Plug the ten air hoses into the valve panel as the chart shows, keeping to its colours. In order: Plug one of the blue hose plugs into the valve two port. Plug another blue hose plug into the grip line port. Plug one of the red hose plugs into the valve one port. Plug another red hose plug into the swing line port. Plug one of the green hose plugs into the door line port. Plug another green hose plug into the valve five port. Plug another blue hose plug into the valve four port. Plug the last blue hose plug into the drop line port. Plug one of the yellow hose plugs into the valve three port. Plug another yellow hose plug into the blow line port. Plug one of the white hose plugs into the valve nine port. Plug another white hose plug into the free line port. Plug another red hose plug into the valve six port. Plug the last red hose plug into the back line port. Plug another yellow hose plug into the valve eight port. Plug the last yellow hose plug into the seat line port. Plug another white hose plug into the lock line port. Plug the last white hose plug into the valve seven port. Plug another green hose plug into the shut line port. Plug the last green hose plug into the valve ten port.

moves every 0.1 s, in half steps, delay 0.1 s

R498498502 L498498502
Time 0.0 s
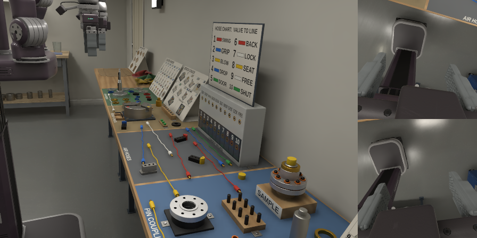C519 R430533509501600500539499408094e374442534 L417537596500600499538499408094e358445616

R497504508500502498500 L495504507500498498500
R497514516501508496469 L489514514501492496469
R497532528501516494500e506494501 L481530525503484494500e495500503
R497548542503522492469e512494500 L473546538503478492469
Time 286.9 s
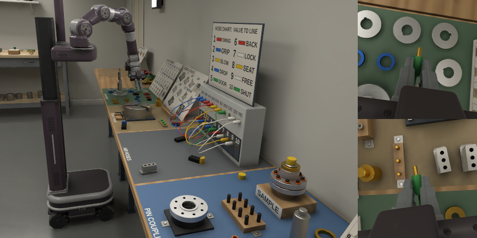C519 R447612727528587458411507456014e415496736 L416605821486582556597499525014e406490785

R528424485503474490500 L527422474500522502500
R525430488503472490500 L529424475500526502500
R525436490505470490500 L529428475500530500500
R523440494507470491500 L527434474500534500500
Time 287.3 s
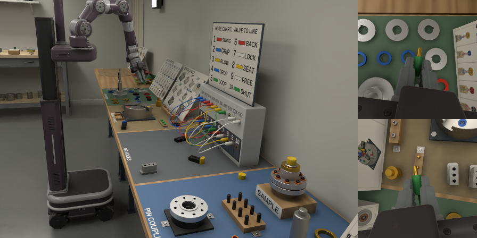C519 R453597725541585469423515438014e412482728 L423589816497582557600500506014e399476780

R516448504507470491500 L527444470502536500500
R511456511507470491500e471470465 L527452466502536500500e485480487
R506466521509470493500 L526462462500536500500e478466480
R501474528509472493500 L522468460498534500500e478472480
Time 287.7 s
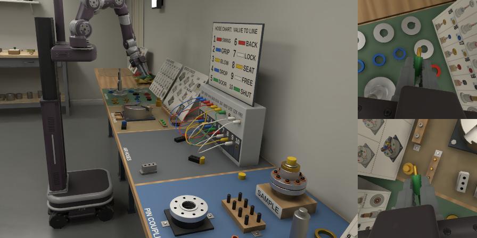C519 R456587727552584484439523424014e406474720 L428578809512582557598500479014e394467775

R497478532509472495500e489494491 L522472460500532500500e476478482
R495480530509474495500e480490482 L520476464500530500500e489490489
R496484522506480497500e478496480 L515484473500524500500
R497490514504488496500 L508488481500516500500
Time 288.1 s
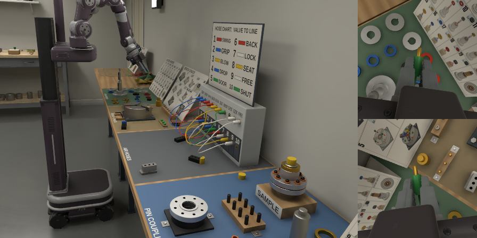C519 R456583733557582498455529416014e401472717 L433574801524582553591500459014e390463772

R497494506502494498500 L503494490
hold
L498500500
hold
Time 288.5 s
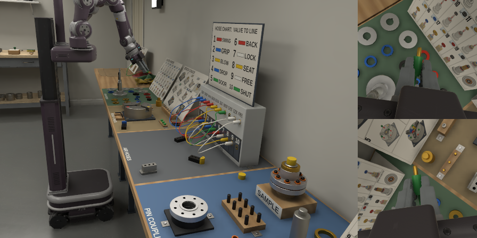C519 R456583734558582500458530415014e400472716 L434573800525582552590500456014e389463771

hold
hold
L496498500
L494498499
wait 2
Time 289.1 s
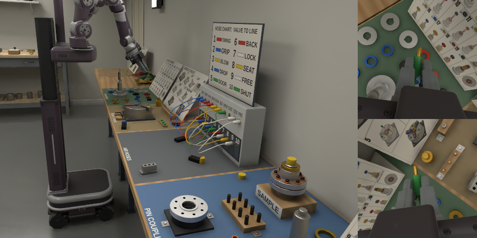C519 R456583734558582500458530415014e400472716 L433573800525582552590500456014e389462771

hold
B500499500
B500496500
B499492500
B499487500
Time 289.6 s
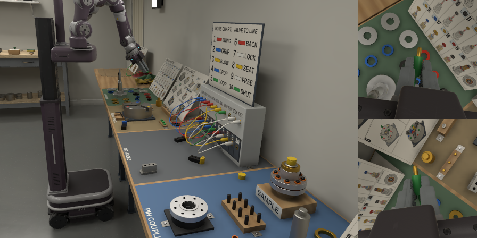C519 R456583733558582500457530415014e401472714 L433573800525582552590500456014e389462770

B499482500
B499477500
R500500496 B498472500
B498468500
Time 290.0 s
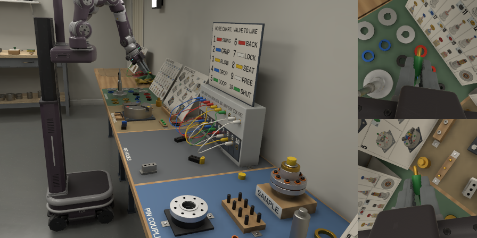C519 R458583725558582500457530415014e403472705 L435573792525582552590500456014e392462761

B498464501
B497461501
B497457500
B497453500
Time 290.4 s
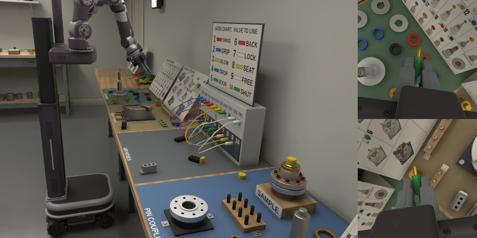C519 R462583711558582500458530415014e407472690 L439573777525582552590500456014e396462745

B497448500
B496445500
B496442500
B496439501
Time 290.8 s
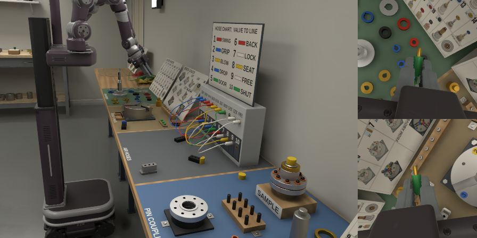C519 R468583689558582500458530415014e413472667 L445573755525582552590500456014e402462723

L498498498 B496436501
B496434500
B496432500
B496430501
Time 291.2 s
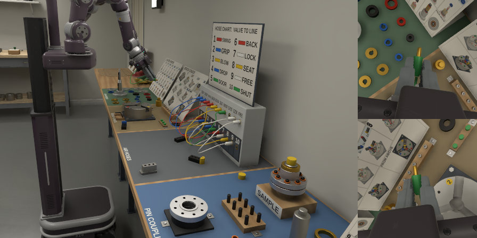C519 R474583663558582500458530415014e420472641 L452573729525582552590500456014e409463696

B495428501
B495426500
B495425500
B495424500
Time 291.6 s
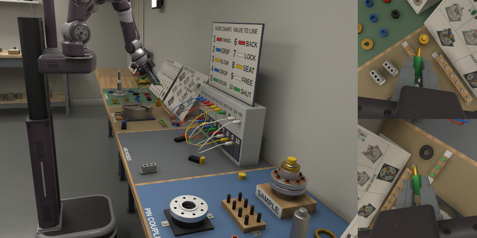C519 R482583633558582501458530415014e428472611 L459573699525582552590500457014e417462666

B495424501
B495424501
B495423500
B495423500
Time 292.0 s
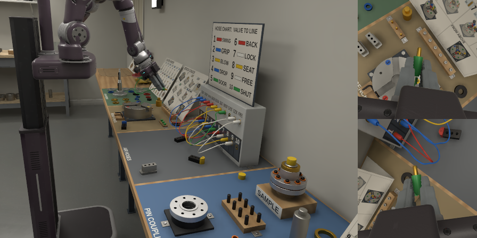C519 R491583602558582501458530414014e436472579 L468573668525582552590500457014e425463635

B496424501
B496425501
B495426500
B495428500
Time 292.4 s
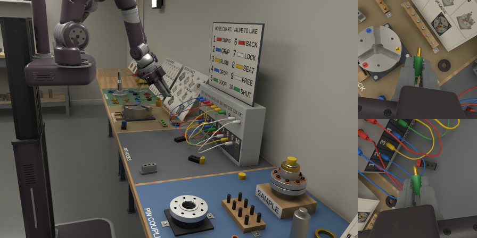C519 R499583571558582501458530414014e445472549 L476573637525582552590500457014e433463604

B495429500
B496431501
B496433501
B496435500
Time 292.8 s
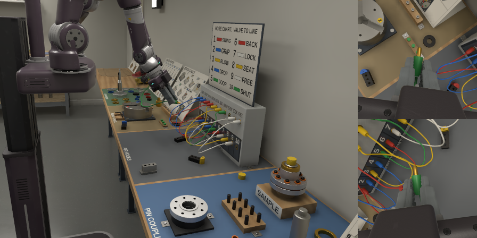C519 R507583542558582501458531414014e453472520 L483573608525582552590500457014e441463576

B496438500
B496442500
B496445500
B497448501
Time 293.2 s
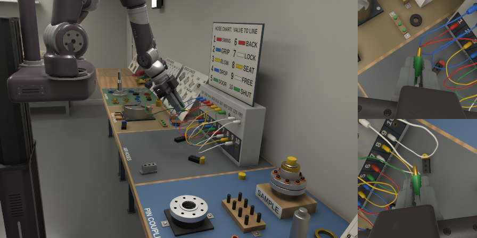C519 R514583517558582501458531414014e459472496 L490573583525582552590500457014e447463551

B497451501
B497455500
B497459500
B498463500
